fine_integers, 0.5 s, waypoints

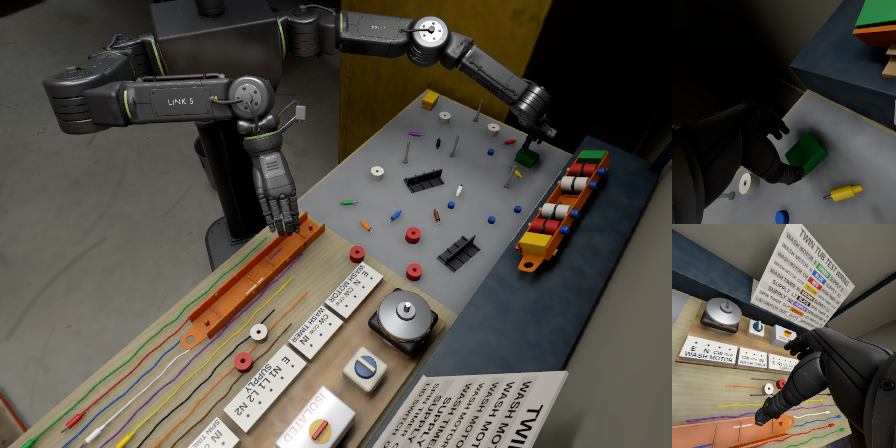R 574 13 1145, 0 0 -100, 100 0 0, 81, tips 13 -10 103, 18 89 104, 3 90 105, -11 90 102, -24 88 86. L 408 763 929, 0 0 -100, 33 -95 0, 48, tips 13 -10 105, 20 -70 106, 5 -71 105, -8 -34 55, -18 -33 50. Base. Camera 1072 -80 1748, -57 22 -79, 35 94 1
57398,1350,114450,-22216,-22211,43,8060,1253,-1035,10329,1775,8898,10427,331,8962,10528,-1055,8989,10218,-2367,8784,8576,40792,76251,92854,30973,5201,-17,4753,1281,-1015,10462,1972,-6996,10555,518,-7061,10533,-849,-3378,5493,-1760,-3320,4962,0,0,0

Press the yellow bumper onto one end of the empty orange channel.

57387,1338,114558,-22215,-22214,22,8060,1252,-1034,10329,1776,8898,10428,330,8961,10529,-1056,8989,10218,-2367,8783,8577,40780,76187,92869,30972,5198,-7,5143,1282,-730,10462,1972,-7114,10555,518,-7196,10532,-854,-3380,5551,-1726,-3329,4955,3,-2,-1
